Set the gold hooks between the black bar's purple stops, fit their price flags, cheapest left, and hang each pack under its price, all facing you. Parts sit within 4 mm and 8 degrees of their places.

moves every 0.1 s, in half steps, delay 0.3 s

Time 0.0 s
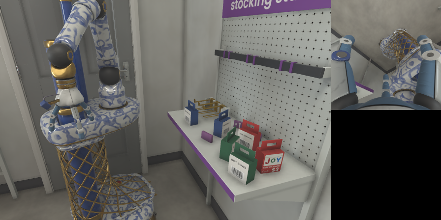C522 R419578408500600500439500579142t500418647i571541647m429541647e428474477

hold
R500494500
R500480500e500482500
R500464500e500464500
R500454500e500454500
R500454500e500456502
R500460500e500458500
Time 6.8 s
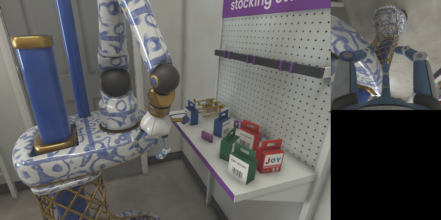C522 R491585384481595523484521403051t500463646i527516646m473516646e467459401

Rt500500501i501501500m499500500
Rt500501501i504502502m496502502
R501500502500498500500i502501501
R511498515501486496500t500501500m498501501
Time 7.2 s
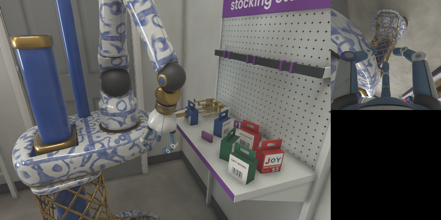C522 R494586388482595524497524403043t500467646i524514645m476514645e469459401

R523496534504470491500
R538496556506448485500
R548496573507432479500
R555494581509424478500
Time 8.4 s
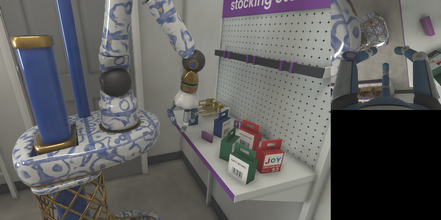C522 R518583424488598515592517464046t500469647i527515647m473515647e473458409

R558494586504420484500
R558494586502420484500
R556494583501420486500
R556494583499418485500e571534503
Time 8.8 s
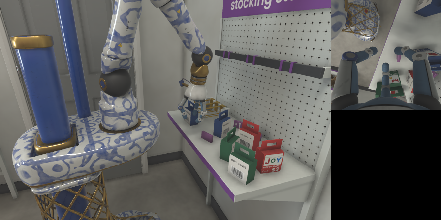C522 R529582441492599512597505523046t500469647i527515647m473515647e482461407

R556494585499418487500
R556494585499420487500
R556496585498420489500
R554498585496420489500
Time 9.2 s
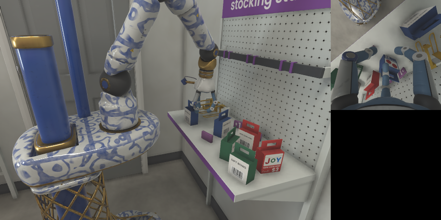C522 R541580459495600508568497574046t500469647i527515647m473515647e497467408

R553502581496424489500
R542506564496438491500
R529508544497456495500
R513504522499478496500
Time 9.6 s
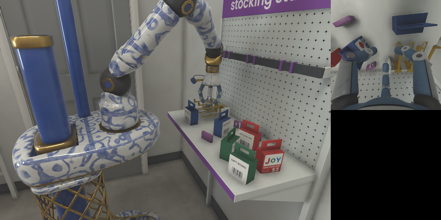C522 R553580477499600504515496599046t500469647i527515647m473515647e512477414

R504502507
R500500500500500498500
hold
R501500502500498500500
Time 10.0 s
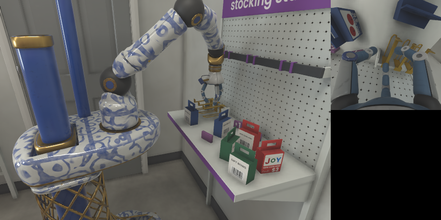C522 R558581486501600503487497599046t500469647i527515647m473515647e520484420

R511508515498488500500
R522518530496478499500e527534523
R519532533496476499500e529540525
R508538527499480498500e523534522
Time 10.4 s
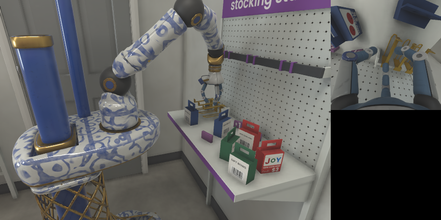C522 R558581486502600503486498599046t500469647i527515647m473515647e520484420

R501538515500488498500
R501534506
R502520500
hold
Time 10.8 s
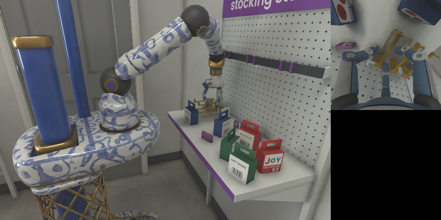C522 R561588492502600501471500596046t500469647i527515647m473515647e525491425

hold
hold
Rt500508501i495497501m506497501
Rt500507501m506497500
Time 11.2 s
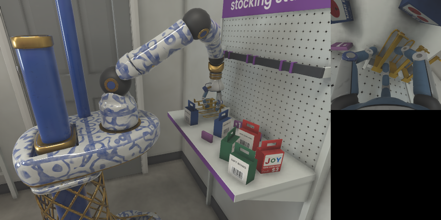C522 R562592492502600501470500595046t500469647i527515647m473515647e527494426

Rt500507501i494497500m506497500
Rt500508500i494497499m506497499
Rt500509499
Rt500510498
Rt500510498
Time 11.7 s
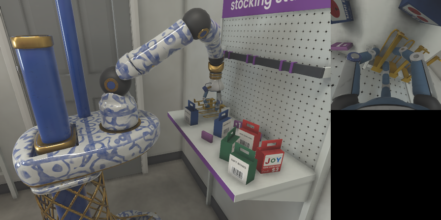C522 R562592492502600501470499595036t500475648i523513648m477513648e527494426

Rt500510497
Rt500510497
Rt500510497i500498500m500498500
Ri500496499m500496499
